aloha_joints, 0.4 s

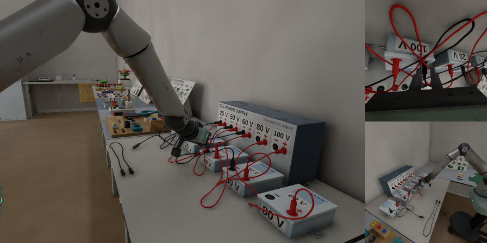R joints 7 48 15 97 -26 -15 6, 752 94 82, 75 27 -61, -35 94 -1, 19. Torso joints 501. Base. Camera 236 -508 375, 55 80 -25, 83 -56 3
[0.125, 0.830, 0.257, 1.693, -0.459, -0.263, 0.098, 0.17, 0.501, 0.000, 0.000, 0.000]

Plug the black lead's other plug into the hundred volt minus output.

[-0.015, 0.748, 0.226, 1.670, -0.366, 0.029, 0.150, 0.20, 0.501, 0.000, 0.000, 0.000]
